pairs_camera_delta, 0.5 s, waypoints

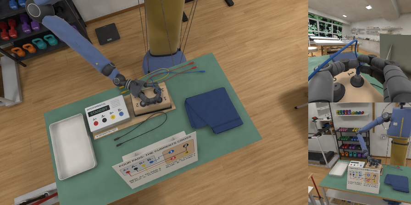R 30 -33 940, 91 38 -15, -41 86 -31, 0, tips 0 -13 160, 15 3 160, -15 11 160. Base. Camera 1047, -3 -30 -95

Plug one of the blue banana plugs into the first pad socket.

position x=+1 y=+4 z=+14 rotation rx=+0.1 ry=+0.0 rz=+0.0 thumb thumb_x=+0 thumb_y=+17 thumb_z=-12 index index_x=+0 index_y=-13 index_z=-9 middle middle_x=+0 middle_y=-16 middle_z=-8 | base forward=+0 left=+0 turn_left=+0.0
